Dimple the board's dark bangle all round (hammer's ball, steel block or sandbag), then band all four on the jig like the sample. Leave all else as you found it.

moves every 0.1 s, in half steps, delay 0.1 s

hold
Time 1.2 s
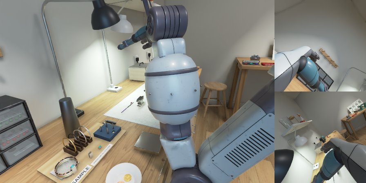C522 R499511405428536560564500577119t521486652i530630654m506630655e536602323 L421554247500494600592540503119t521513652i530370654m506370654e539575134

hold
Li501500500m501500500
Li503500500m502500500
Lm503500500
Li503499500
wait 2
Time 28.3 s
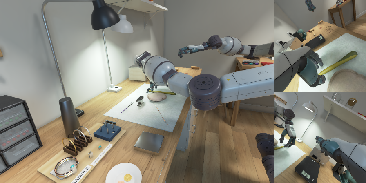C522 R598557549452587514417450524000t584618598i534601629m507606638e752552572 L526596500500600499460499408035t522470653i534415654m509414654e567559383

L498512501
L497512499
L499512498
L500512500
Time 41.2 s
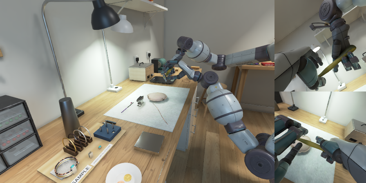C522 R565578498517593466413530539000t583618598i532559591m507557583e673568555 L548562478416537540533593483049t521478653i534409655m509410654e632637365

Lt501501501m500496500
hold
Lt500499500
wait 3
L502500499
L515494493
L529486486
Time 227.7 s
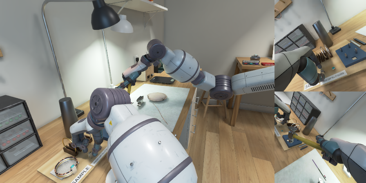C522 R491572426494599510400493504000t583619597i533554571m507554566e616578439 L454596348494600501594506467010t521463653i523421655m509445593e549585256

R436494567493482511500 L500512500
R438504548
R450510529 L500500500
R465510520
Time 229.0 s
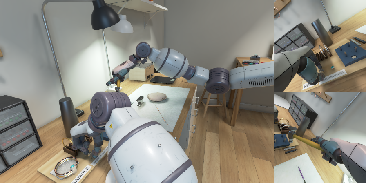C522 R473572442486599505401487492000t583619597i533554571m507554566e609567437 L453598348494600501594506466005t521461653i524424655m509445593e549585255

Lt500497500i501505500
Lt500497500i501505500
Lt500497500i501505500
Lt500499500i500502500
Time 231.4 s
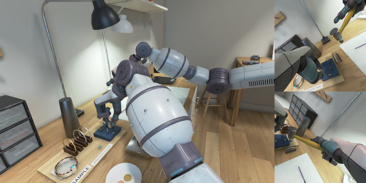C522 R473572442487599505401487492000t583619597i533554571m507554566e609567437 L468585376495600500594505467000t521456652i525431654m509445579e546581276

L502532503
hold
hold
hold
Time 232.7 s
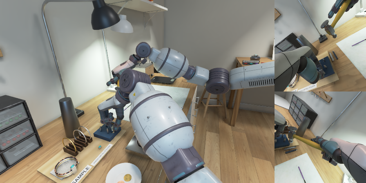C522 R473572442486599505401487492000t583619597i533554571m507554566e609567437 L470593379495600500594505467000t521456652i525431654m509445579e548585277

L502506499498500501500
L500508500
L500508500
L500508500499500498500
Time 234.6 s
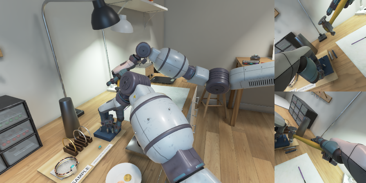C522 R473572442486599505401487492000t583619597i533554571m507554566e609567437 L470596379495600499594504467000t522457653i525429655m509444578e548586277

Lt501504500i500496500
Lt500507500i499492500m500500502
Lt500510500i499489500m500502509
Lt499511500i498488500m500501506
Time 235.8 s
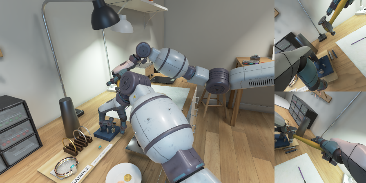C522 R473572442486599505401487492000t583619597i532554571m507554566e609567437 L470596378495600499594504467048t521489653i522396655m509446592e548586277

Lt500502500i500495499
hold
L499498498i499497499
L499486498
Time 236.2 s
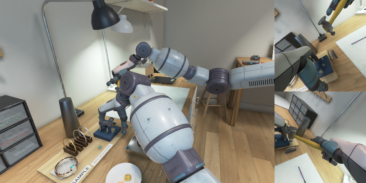C522 R473572442486599505401487492000t583619597i533554571m507554566e609567437 L470596379495600499594504466056t521494653i522390654m509446593e548586277

L500468500
L500442500
L497428499498500504500
L484428493490500511500i500501501
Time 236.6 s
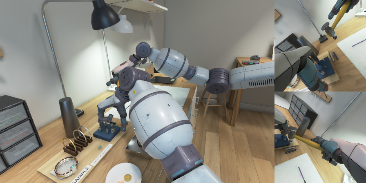C522 R473572442487599505401487492000t583619597i533554571m507554566e609567437 L470592378495600499594504466057t521494653i521388654m509446593e547584278

L470444490480502517500
L458464486474502523500
L452478488471502525500
L451486486470502528500
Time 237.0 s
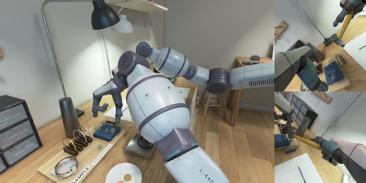C522 R473572442486599505401487492000t583619597i533554571m507554566e609567437 L465579377487599491593509465057t521494653i521389655m509446593e543575280

L451486486470502528500e487466499
L454488484470504528500
L451490486472504527500
L450510496478502521500
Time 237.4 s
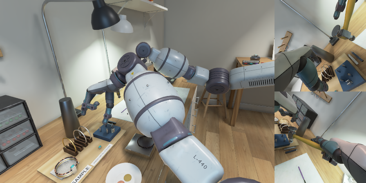C522 R473572442486599505401487492000t583619597i533554571m507554566e609567437 L453575373466589469590520460057t521494653i521389655m509446593e540569281

L448524504485500517500
L458532512
L471526511498502504500
L487516506
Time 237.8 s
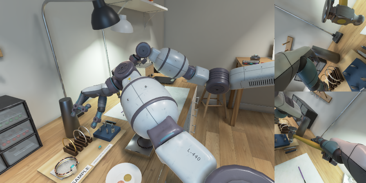C522 R473572442487599505401487492000t583619597i533554571m507554566e609567437 L443578372457580459587525457057t521494653i521389655m509446593e540567284

hold
hold
hold
L500504500
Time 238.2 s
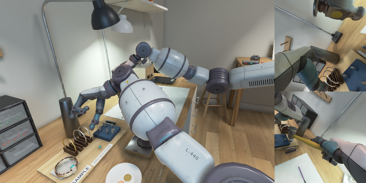C522 R473572442486599505401487492000t583619597i533554571m507554566e609567437 L441580373456580460586525456057t521494653i521389655m509446593e540568285

L500518500
L502536499503498501500
L503546501
L501544502504500500500e505516492
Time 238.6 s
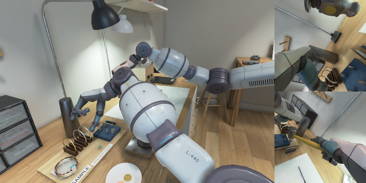C522 R473572442486599505401487492000t583619597i532554571m507554566e609567437 L441583373456580460586526457057t521494653i521389655m509446593e541569285

L501536502
L502530499
L500528500
L500524500
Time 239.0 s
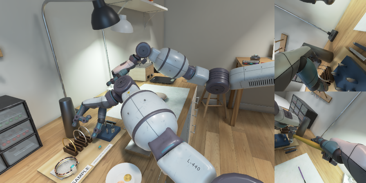C522 R473572442487599505401487492000t583619597i533554571m507554566e609567437 L442590373456581461586526457057t521494653i521389655m509446593e542573283

L500516500
hold
hold
hold
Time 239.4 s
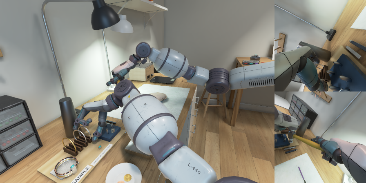C522 R473572442486599505401487492000t583619597i532554571m507554566e609567437 L442595373456581461586526457057t521494653i521389655m509446593e543574283

hold
Lt500498500
Lt500495500i501503500
hold
Lt500495500
Lt500496500i500503500
Lt500496500i500503500
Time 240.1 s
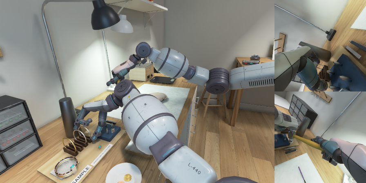C522 R473572442486599505401487492000t583619597i533554571m507554566e609567437 L442595373456581461586526457051t522490653i522392655m509446593e543574283

Lt500496500i500503500
Lt500496500i500504500
Lt500496500
Lt500501500i500499500
Lt500497500i500503500m500500498
Lm500501496
Lt500496500i500504500
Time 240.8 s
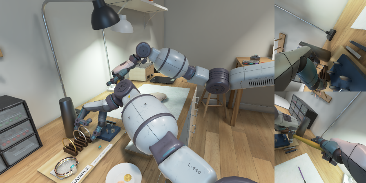C522 R473572442486599505401487492000t583619597i533554571m507554566e609567437 L442595373456581461586526457045t522486653i522395655m509446593e543574283

Lt500495500i500504500m500500496
Lm500500496
Lm500500496
Lm500500496
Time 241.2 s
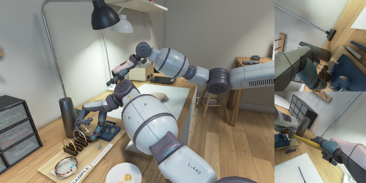C522 R473572442486599505401487492000t583619597i533554571m507554566e609567437 L442595373456581461586526457043t521485653i521396655m509446588e543574283

hold
L500490500
L500474500
L500450500
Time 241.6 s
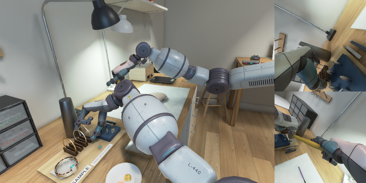C522 R473572442486599505401487492000t583619597i533554571m507554566e609567437 L442594373456581461586526457043t521484653i521396655m509446584e543574283

L503432498
L518426491499500498500e488470489
L544434477e490482469
L569446466502498499500e497500450
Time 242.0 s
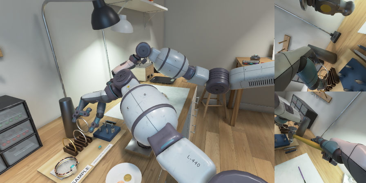C522 R473572442486599505401487492000t583619597i532554571m507554566e609567437 L443582373456581461586526457043t521484653i521396655m509446584e541570283

L583462462511496498500e504516443
L569476471520494494500
L540492489530492491500
L514502503536492489500
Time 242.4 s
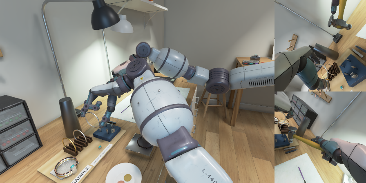C522 R473572442486599505401487492000t583619597i533554571m507554566e609567437 L457574366458584467587528460043t521484653i521396655m509446584e541572273

L504510510537490488500
L501508509539490490500
L504508510539492490500
L503506508537492491500e515530490
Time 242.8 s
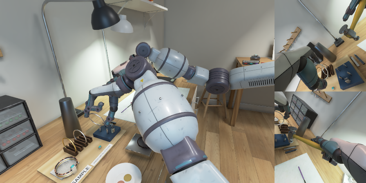C522 R473572442487599505401487492000t583619597i533554571m507554566e609567437 L459575368465592484591530472043t521484653i521396655m509446584e544578272

L503506508537492491500e515530490
L502508506537490491500e518534491
L503510508539490490500
L503510508538492493500
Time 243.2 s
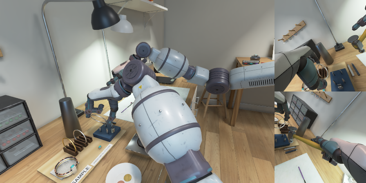C522 R473572442486599505401487492000t583619597i533554571m507554566e609567437 L460576371472596510595529487043t521484653i521396655m509446584e547584270

L503508508538492493500
L504510510537492491500
L504510510539492490500
L504512510537492491500
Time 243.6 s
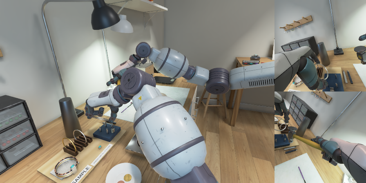C522 R473572442486599505401487492000t583619597i533554571m507554566e609567437 L460578373476592531597525498043t521484653i521396655m509446584e552592270

L503512508538490493500e529542498
L504512510538490493500
L505512508540492492500
L505512511539492490500
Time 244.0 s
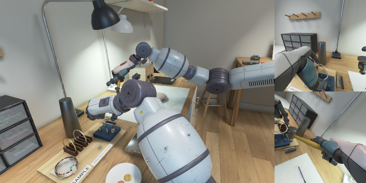C522 R473572442486599505401487492000t583619597i533554571m507554566e609567437 L461580377480581555598517511043t521484653i521396655m509446584e558601270

L504512510537492491500
L505516511537492491500
L504522510538492493500
L504534510529492494500
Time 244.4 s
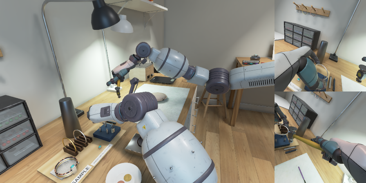C522 R473572442486599505401487492000t583619597i533554571m507554566e609567437 L462582379481565573598506519043t521484653i521396655m509446584e565610273

L503548505517496497500e535532499
L501544502e522520493
L500526500e510510494
Le503502501
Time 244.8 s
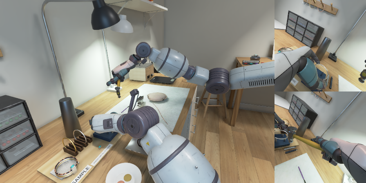C522 R473572442486599505401487492000t583619597i533554571m507554566e609567437 L463588381481555581597500523043t521484653i521396655m509446584e572616273

hold
hold
hold
L499504498
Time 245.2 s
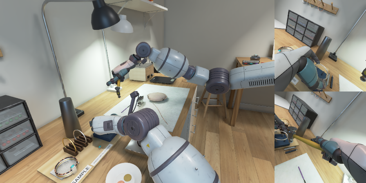C522 R473572442486599505401487492000t583619597i533554571m507554566e609567437 L463590381481555581597500523043t521484653i521396655m509446584e573617273

L498508497
L498512494
L500512496
L499512498
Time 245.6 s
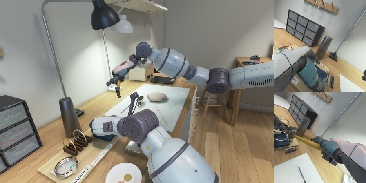C522 R473572442486599505401487492000t583619597i533554571m507554566e609567437 L463591381481555581597500523043t521484653i521396655m509446584e573617273

L500512500
L500512500
L500512500
L500510500
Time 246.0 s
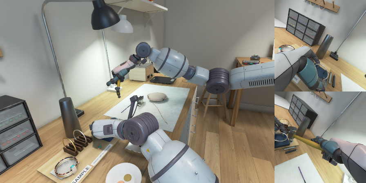C522 R473572442486599505401487492000t583619597i533554571m507554566e609567437 L462594380481555581597500523043t521484653i521396655m509446584e574618273

L500512500
L500510500
L500508500
L500504500
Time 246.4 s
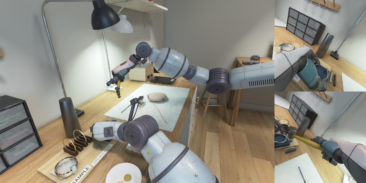C522 R473572442486599505401487492000t583619597i532554571m507554566e609567437 L462596380481555581597500523043t521485653i521396655m509446584e575619272

hold
hold
Lt498496500i501505500m500499499
Lt499498500i500502500
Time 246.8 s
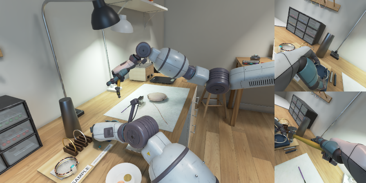C522 R473572442486599505401487492000t583619597i533554571m507554566e609567437 L462597380481555581597500523043t522485653i521396655m509446584e575619272

Lt500499500i500501500m500501500
Lt500501500i500499500m500501501
Li500499500
Lt500501500i500498500
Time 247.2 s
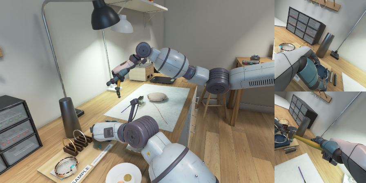C522 R473572442486599505401487492000t583619597i533554571m507554566e609567437 L462597380481555581597500523044t522485654i522395655m509446583e575619272

Lt500502500
Lt499505500i499494500
Lt499510500i500492500m500500504
Lt498511499i499491499m500500506
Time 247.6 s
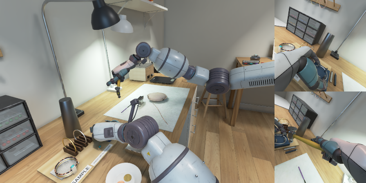C522 R473572442486599505401487492000t583619597i533554571m507554566e609567437 L462597380481555581597500523046t523486654i522394655m509446584e575619272

Lt498509499i500496499m500500507
Lt498506499i500501500m500499505
Li500504500
L500494500t500498500
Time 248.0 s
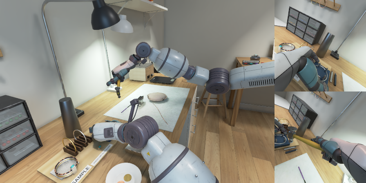C522 R473572442486599505401487492000t583619597i533554571m507554566e609567437 L462597380481555581597500523061t521498653i521386654m509446591e575619272

L500480500t500496500i500502500m500500501
L500458500
L500434500e473478503
L497426495492500503500e462466500
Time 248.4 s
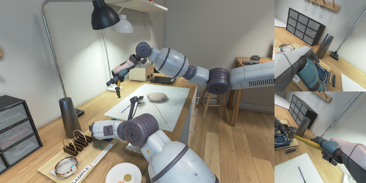C522 R473572442486599505401487492000t583619597i533554571m507554566e609567437 L462595380481555581597500523058t521496653i521389654m509445592e574618273

L490436488480504506500e451454490
L485452484469506508500e450448484
L480472479465508508500
L480484479463510509500
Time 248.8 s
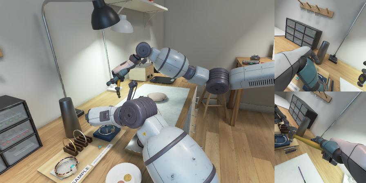C522 R473572442486599505401487492000t583619597i533554571m507554566e609567437 L461581378480563575598506521057t521495653i521390654m509446593e565610272

L479488478461510510500
L480488479461508510500
L480488479461508510500
L481490481461508510500
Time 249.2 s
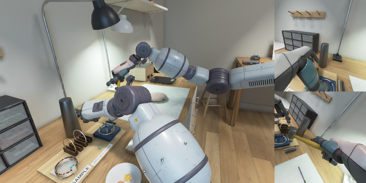C522 R473572442487599505401487492000t583619597i533554571m507554566e609567437 L457579374480578560598516513057t521495653i521390654m509446593e557600269

L480488479461508510500
L481490481460508508500
L481490481462508507500e470450493
L481490481463510509500
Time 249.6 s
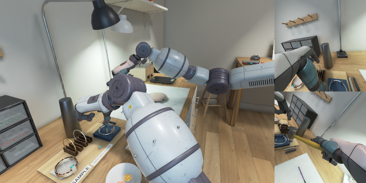C522 R473572442486599505401487492000t583619597i533554571m507554566e609567437 L452578369476591535597525500057t521495653i521390654m509446593e551591267

L480492479461510510500
L481492481461508510500
L481492481461508510500
L481494481461508510500
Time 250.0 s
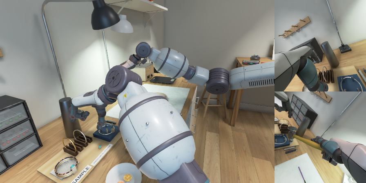C522 R473572442486599505401487492000t583619597i533554571m507554566e609567437 L448576364471595512595530487057t521495653i521390654m509446593e546582267

L481492481463508509500
L482494483463508509500
L482494483461508510500e485464498
L484496482461508510500
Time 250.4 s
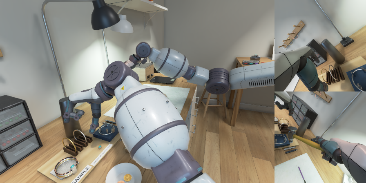C522 R473572442486599505401487492000t583619597i533554571m507554566e609567437 L444575359465593489591531474057t521495653i521390654m509446593e543575267

L482494478461508510500
L478502483465508508500
L468520494471506506500
L464532503482504505500
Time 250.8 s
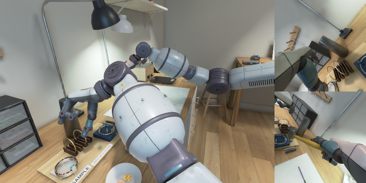C522 R473572442486599505401487492000t583619597i533554571m507554566e609567437 L440574354458585467587528461057t521495653i521390654m509446593e540569267

L469534510
L479524508498502501500
L492510505
hold
